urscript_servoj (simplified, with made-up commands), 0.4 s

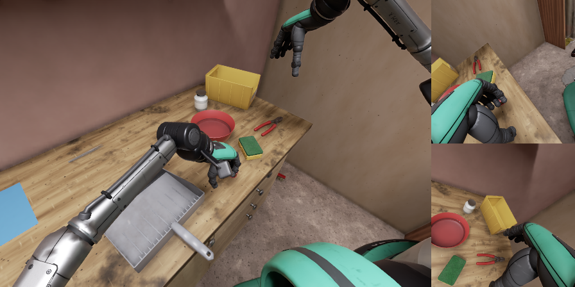R joints 115 13 -68 74 -113 101 -124, 553 11 340, 0 0 -100, 100 0 0, 96, tips 15 -12 123, 21 106 124, 4 106 125, -13 107 122, -28 104 102. L joints -29 95 39 128 116 -58 -25, 377 209 104, -9 -5 -99, -48 88 -1, 46, tips 15 -16 124, 21 -77 125, 3 -77 125, -12 -78 122, -27 -80 109. Torso joints 250. Camera 91 331 539, 68 -22 -70, -24 -97 6
right: servoj([2.0063, 0.2184, -1.1869, 1.2962, -1.9686, 1.7663, -2.1647])
right: rq_move(0)
right: set_thumb([0.015, -0.012, 0.123])
right: set_index([0.021, 0.106, 0.124])
right: set_middle([0.004, 0.106, 0.125])
right: set_ring([-0.013, 0.107, 0.122])
right: set_little([-0.028, 0.104, 0.102])
left: servoj([-0.4977, 1.6656, 0.6782, 2.2255, 2.0217, -1.0036, -0.4335])
left: rq_move(132)
left: set_thumb([0.015, -0.016, 0.124])
left: set_index([0.021, -0.077, 0.125])
left: set_middle([0.003, -0.077, 0.125])
left: set_ring([-0.012, -0.078, 0.122])
left: set_little([-0.027, -0.080, 0.109])
set_torso([0.250])

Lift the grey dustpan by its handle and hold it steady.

right: servoj([2.0059, 0.2189, -1.1874, 1.2975, -1.9692, 1.7663, -2.1642])
left: servoj([-0.5253, 1.1940, 0.8528, 2.3062, 1.9834, -1.4640, -0.5139])
left: set_middle([0.004, -0.077, 0.126])
